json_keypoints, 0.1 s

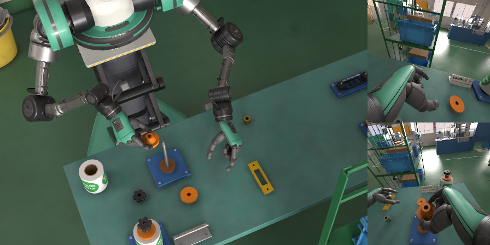R 535 -57 206, 19 64 -75, 96 -29 -1, 32, tips 16 15 124, 15 78 125, 6 45 63, -10 43 56, -22 41 51. L 665 132 124, 34 -62 -71, -88 -47 0, 42, tips 15 -8 124, 15 -86 126, 6 -44 74, -10 -40 66, -22 -39 60. Base. Camera 1584 -263 1813, -54 17 -82, 39 92 -7
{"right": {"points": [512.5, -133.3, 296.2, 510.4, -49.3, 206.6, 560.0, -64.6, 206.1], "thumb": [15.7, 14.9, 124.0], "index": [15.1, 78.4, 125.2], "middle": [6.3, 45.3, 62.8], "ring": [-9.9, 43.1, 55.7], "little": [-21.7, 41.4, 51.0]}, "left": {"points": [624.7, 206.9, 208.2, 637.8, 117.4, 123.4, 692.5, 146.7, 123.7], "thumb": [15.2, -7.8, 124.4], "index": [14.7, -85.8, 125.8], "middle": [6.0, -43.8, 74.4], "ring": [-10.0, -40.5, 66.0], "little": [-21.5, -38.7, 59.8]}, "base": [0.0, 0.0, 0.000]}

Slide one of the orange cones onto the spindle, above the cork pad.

{"right": {"points": [519.4, -106.5, 289.8, 524.6, -24.9, 200.2, 559.7, -35.7, 199.9], "thumb": [16.8, 27.9, 122.1], "index": [16.4, 64.9, 123.3], "middle": [6.2, 44.6, 62.6], "ring": [-10.0, 43.4, 55.4], "little": [-21.1, 40.6, 51.2]}, "left": {"points": [624.8, 207.2, 208.0, 637.9, 117.7, 123.3, 692.4, 146.8, 123.5], "thumb": [15.4, -7.6, 124.4], "index": [14.9, -86.4, 125.8], "middle": [6.0, -43.8, 74.5], "ring": [-10.1, -40.6, 66.0], "little": [-21.1, -38.9, 59.8]}, "base": [0.0, -0.1, 0.000]}
